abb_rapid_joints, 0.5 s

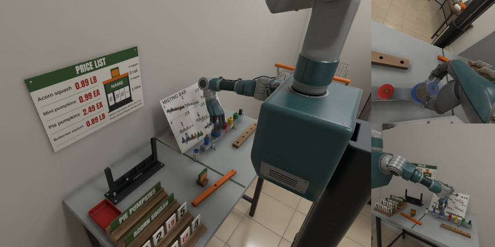R joints 49 47 -50 54 82 -112 -151, 470 -394 125, 1 0 -100, -88 47 -1, 41, tips 16 18 124, 24 74 125, 6 74 125, -10 42 56, -22 42 51. Torso joints 887. Base. Camera -9 523 833, 49 -66 -57, -80 -60 0
MoveAbsJ [49.0,47.2,-50.4,53.7,81.6,-112.2,-151.0], vmax, fine, tool0;
g_MoveTo 40.6;
Set_thumb [15.7,18.0,124.3];
Set_index [24.3,73.7,125.4];
Set_middle [5.6,73.6,124.8];
Set_ring [-10.2,42.4,56.0];
Set_little [-22.0,42.2,50.9];
Set_torso [886.9];
Set_base [0.0,0.0,0.0];

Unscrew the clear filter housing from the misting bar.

MoveAbsJ [55.1,48.0,-65.2,56.8,80.8,-111.9,-165.2], vmax, fine, tool0;
g_MoveTo 25.6;
Set_thumb [17.5,40.5,119.2];
Set_index [22.9,61.6,123.2];
Set_middle [5.9,62.1,122.0];
Set_ring [-10.5,42.0,55.9];
Set_little [-21.4,41.4,51.5];
Set_torso [886.0];
Set_base [0.0,-0.1,0.0];
